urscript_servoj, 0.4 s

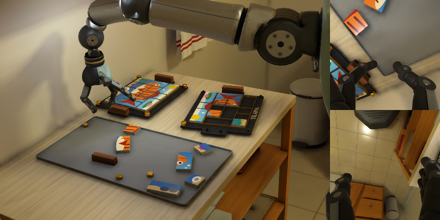R joints 129 0 -110 107 -59 32 110, 404 71 1057, 0 0 -100, 0 100 0, 126, tips 0 -75 145, 23 74 147, 0 74 147, -23 74 147. L joints -1 104 -32 60 -68 28 9, 277 799 935, 1 -1 -100, -61 79 -1, 29, tips 0 24 145, 23 -102 129, 0 -23 146, -23 -103 129. Torso joints 737. Base. Camera -1057 202 1632, 86 25 -45, 25 -97 -6
servoj([2.2595, -0.0025, -1.9178, 1.8747, -1.0233, 0.5542, 1.9114]) # right
rq_move(0) # right
set_thumb([0.000, -0.075, 0.145]) # right
set_index([0.023, 0.074, 0.147]) # right
set_middle([0.000, 0.074, 0.147]) # right
set_ring([-0.023, 0.074, 0.147]) # right
servoj([-0.0090, 1.8084, -0.5530, 1.0483, -1.1849, 0.4939, 0.1631]) # left
rq_move(196) # left
set_thumb([0.000, 0.024, 0.145]) # left
set_index([0.023, -0.102, 0.129]) # left
set_middle([0.000, -0.023, 0.146]) # left
set_ring([-0.023, -0.103, 0.129]) # left
set_torso([0.737])
set_base([0.000, 0.000, 0.0000])

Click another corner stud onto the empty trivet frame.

servoj([-0.5250, 1.8055, -0.1926, 0.8333, -1.1275, 0.6383, 0.3516]) # left
rq_move(195) # left
set_thumb([0.000, 0.025, 0.145]) # left
